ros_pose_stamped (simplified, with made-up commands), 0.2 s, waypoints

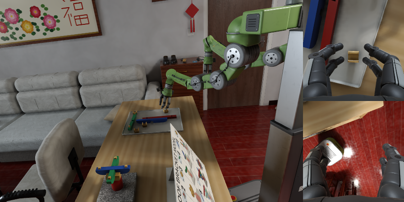R 636 41 249, 1 4 -100, 82 -58 -2, 126, tips 18 -74 147, 18 74 147, -18 74 147, -18 -74 147. L 640 428 69, 3 34 -94, 100 -8 0, 46, tips 18 31 147, 18 -31 147, -18 -31 147, -18 31 147. Base. Camera -640 800 705, 89 -20 -40, -26 -96 -12
right_pose: {position: {x: 0.6364, y: 0.0405, z: 0.2486}, orientation: {x: -0.888, y: -0.458, z: -0.013, w: 0.016}}
right_gripper: {position: 0.1261}
right_thumb: {thumb_x: 0.0184, thumb_y: -0.0738, thumb_z: 0.1467}
right_index: {index_x: 0.0184, index_y: 0.0736, index_z: 0.1467}
right_middle: {middle_x: -0.0184, middle_y: 0.0736, middle_z: 0.1467}
right_ring: {ring_x: -0.0184, ring_y: -0.0736, ring_z: 0.1467}
left_pose: {position: {x: 0.6396, y: 0.4278, z: 0.0692}, orientation: {x: -0.723, y: -0.668, z: -0.129, w: 0.118}}
left_gripper: {position: 0.0459}
left_thumb: {thumb_x: 0.0184, thumb_y: 0.0310, thumb_z: 0.1467}
left_index: {index_x: 0.0184, index_y: -0.0309, index_z: 0.1468}
left_middle: {middle_x: -0.0184, middle_y: -0.0307, middle_z: 0.1467}
left_ring: {ring_x: -0.0184, ring_y: 0.0310, ring_z: 0.1467}
base: {forward: 0.0000, left: 0.0000, turn_left: 0.000}

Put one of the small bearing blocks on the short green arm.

right_pose: {position: {x: 0.6362, y: 0.0407, z: 0.2488}, orientation: {x: -0.888, y: -0.459, z: -0.013, w: 0.016}}
left_pose: {position: {x: 0.6402, y: 0.4265, z: 0.0672}, orientation: {x: -0.725, y: -0.667, z: -0.127, w: 0.117}}
left_thumb: {thumb_x: 0.0184, thumb_y: 0.0311, thumb_z: 0.1467}
left_index: {index_x: 0.0184, index_y: -0.0310, index_z: 0.1467}
left_middle: {middle_x: -0.0184, middle_y: -0.0300, middle_z: 0.1466}
left_ring: {ring_x: -0.0184, ring_y: 0.0311, ring_z: 0.1466}
